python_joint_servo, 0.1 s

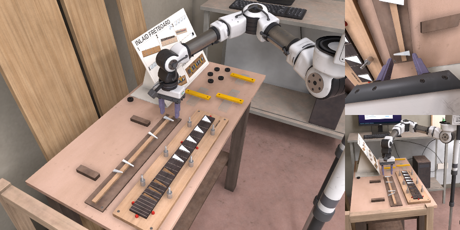R joints 33 101 -101 103 -81 77 -30, 721 146 41, -1 0 -100, 99 14 -1, 52. Torso joints 618. Base. Camera 175 887 753, 46 -64 -62, -82 -57 -2
arm.servo_j([0.577, 1.769, -1.770, 1.792, -1.412, 1.342, -0.531])
arm.gripper.move(0.052)
torso.move(0.618)
base.move(0.000, 0.000, 0.000)

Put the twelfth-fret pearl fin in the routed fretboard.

arm.servo_j([0.562, 1.758, -1.783, 1.787, -1.424, 1.332, -0.521])
